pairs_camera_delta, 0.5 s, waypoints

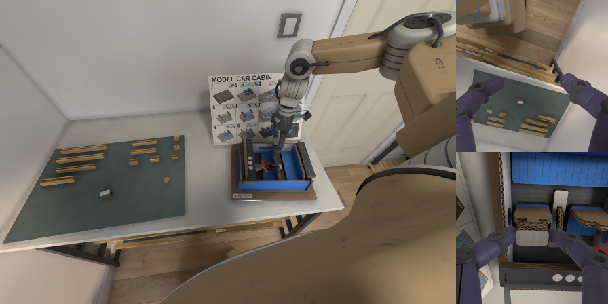R 183 -38 680, 1 62 78, 0 78 -62, 29, tips 0 -23 146, 0 23 147. L -340 163 60, -1 62 78, -87 38 -31, 60, tips 0 39 146, 0 -38 146. Base. Head -31 52. Camera 651, 0 -62 -78

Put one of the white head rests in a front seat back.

R: position x=+0 y=+5 z=+6 rotation rx=+0.2 ry=-0.1 rz=-0.1 grip=-15 thumb thumb_x=+0 thumb_y=+8 thumb_z=-2 index index_x=+0 index_y=-10 index_z=-3 | L: position x=-1 y=+1 z=+0 rotation rx=+0.1 ry=+0.8 rz=+0.2 grip=-1 thumb thumb_x=+0 thumb_y=+0 thumb_z=+0 index index_x=+0 index_y=+0 index_z=+0 | base forward=+0 left=+0 turn_left=-0.1 | head pan=+0.4 tilt=-0.1
